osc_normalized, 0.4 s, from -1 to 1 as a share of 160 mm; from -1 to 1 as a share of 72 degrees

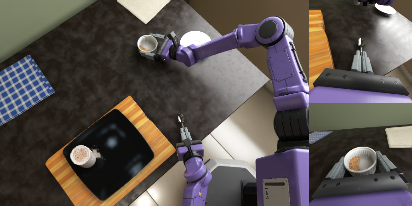R 530 -649 35, 89 -35 -29, -36 -93 0, 87. L 349 -269 19, 20 -81 -55, -97 -24 1, 6. Camera 449 -56 998, 3 -32 -95, -100 -8 0

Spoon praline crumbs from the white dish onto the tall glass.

[0.001, 0.000, -0.002, -0.001, 0.006, -0.001, -1.00, -0.003, -0.001, -0.001, 0.000, 0.000, 0.007, 0.28]
